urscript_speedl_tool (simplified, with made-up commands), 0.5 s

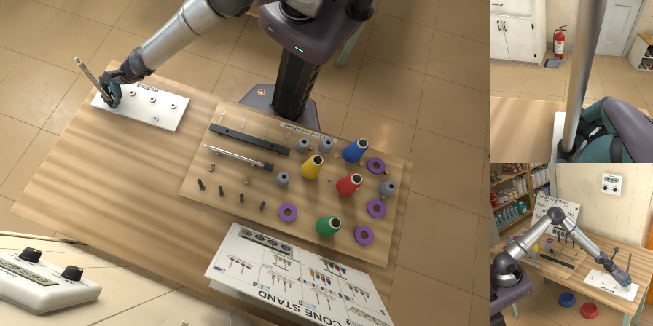R -433 826 515, -30 87 -39, -80 0 60, 22, tips 16 28 125, 21 66 126, 4 64 125, -12 59 121, -27 60 109. Base. Camera 871, 2 94 34, 100 -2 0

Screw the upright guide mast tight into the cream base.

speedl(in_tool([0.000, 0.000, 0.000, 0.00, 0.00, 0.00]), a=5)
rq_move(151)
set_thumb([-0.002, -0.018, 0.001])
set_index([0.000, 0.014, 0.000])
set_middle([0.000, 0.017, 0.001])
set_ring([0.000, 0.026, 0.000])
set_little([0.000, 0.028, 0.000])
set_base([0.000, 0.000, 0.000])
